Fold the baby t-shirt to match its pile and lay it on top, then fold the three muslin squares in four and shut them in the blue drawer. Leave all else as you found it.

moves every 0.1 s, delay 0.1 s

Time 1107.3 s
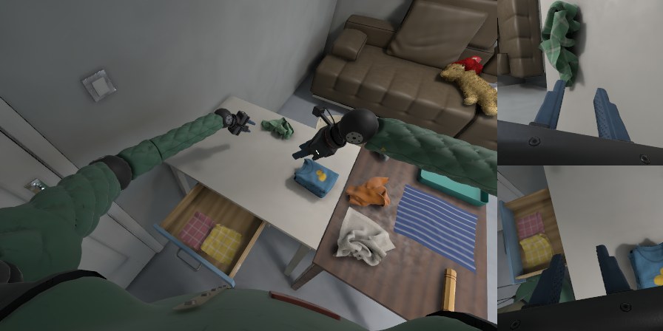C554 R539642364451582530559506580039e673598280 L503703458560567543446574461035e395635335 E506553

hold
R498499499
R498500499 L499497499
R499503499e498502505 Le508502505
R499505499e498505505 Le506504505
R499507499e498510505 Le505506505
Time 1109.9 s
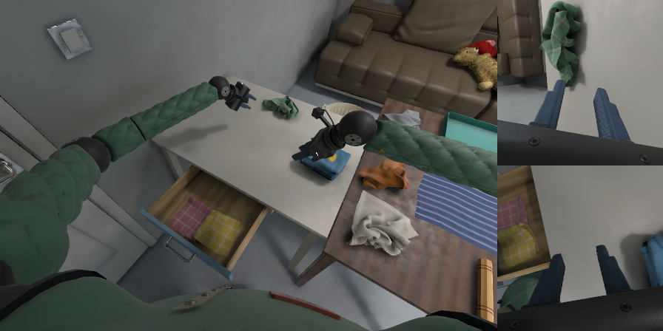C554 R539643364451582530560506580039e673598281 L503663458560567543445574461035e383620341 E506553

R499513499e498519504 Le504513506
R499511499e498516504 Le505511505
R498510499e497513504 Le505508505
R499508498e497511504 Le506507504
R499506499e498509503
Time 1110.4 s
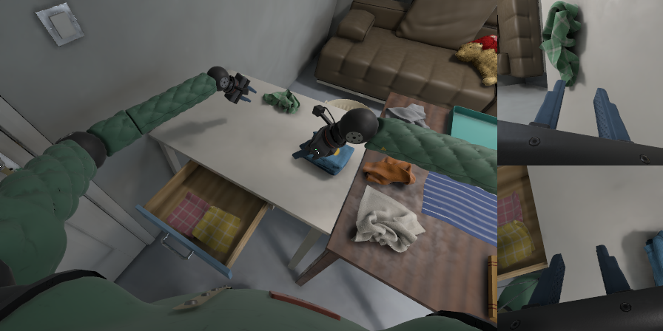C554 R539642364451582530560506580039e673597281 L503654458560567543445574461035e382617343 E506553

R499504499e498507503 L499499499
hold
hold
hold
hold
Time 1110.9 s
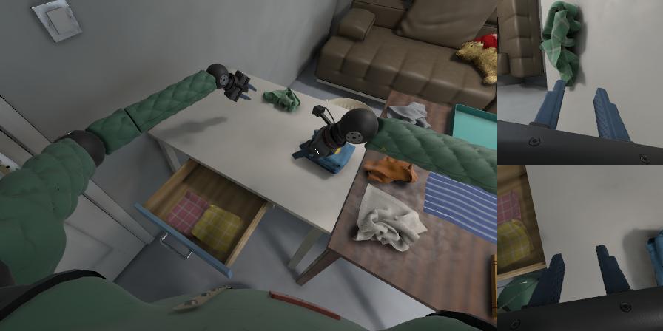C554 R539642364451582531560506580039e673597281 L503653458560567543445574461035e382616343 E506553

L501500500500499500500
L504502501501498500500
L508504504502496499500
L510506506503495498497
L513508508503493498500
L515510509504491498500
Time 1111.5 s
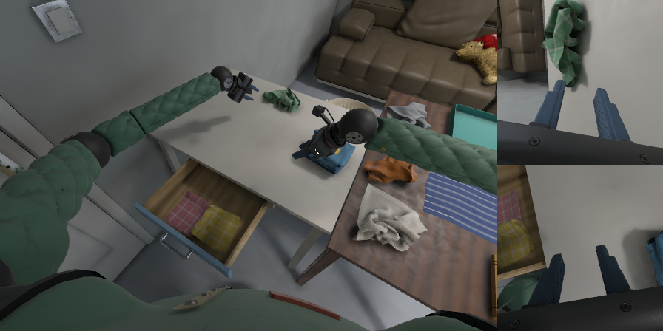C554 R539642364451582530560506580039e673597281 L507655461559565549449576460035e387620343 E506553

L519511510505491497497
L520512511505490496497
L521513512505489496500
L521512513506489496500
L520512512506490495500e539523496
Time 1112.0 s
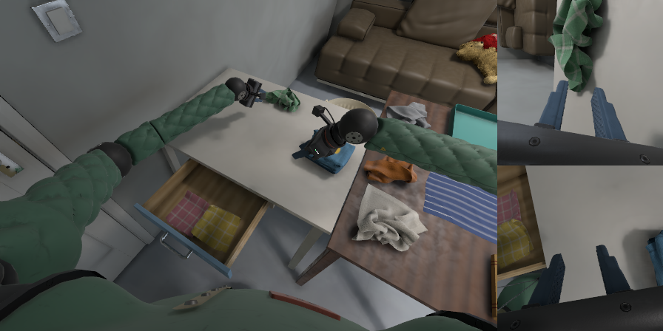C554 R539642364451582530560506580039e673597281 L516662467553558562460582458029e398628342 E506553

L520512511506491495500e541523494
L518511511506491495500e542522493
L517510510506492495497
L515508508505493496500
L512508506504494496500
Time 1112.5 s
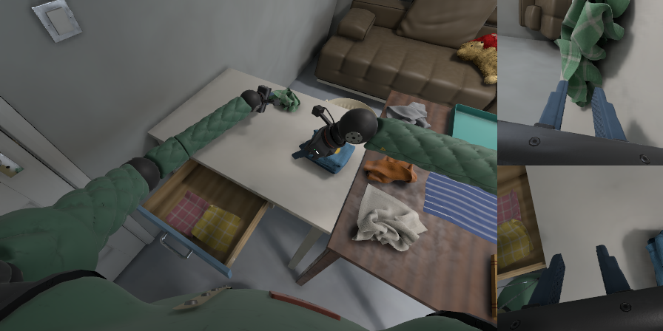C554 R539642364451582531560506580039e673597281 L527668473547546575474589461027e416641337 E506553

L508504505503496497500
L504503502502498498500
L501499501
hold
hold
